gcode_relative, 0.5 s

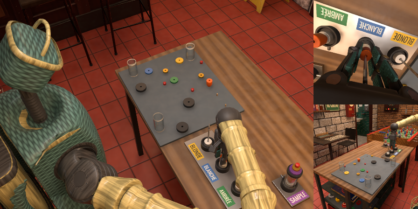R 551 -331 935, 0 0 -100, 24 97 0, 25. Base. Camera -52 -792 2124, 37 54 -76, 77 -63 -7

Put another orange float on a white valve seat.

G91 G1 X-1.1 Y-0.4 Z-4.8 A0.0 B0.0 C0.0 S43.1
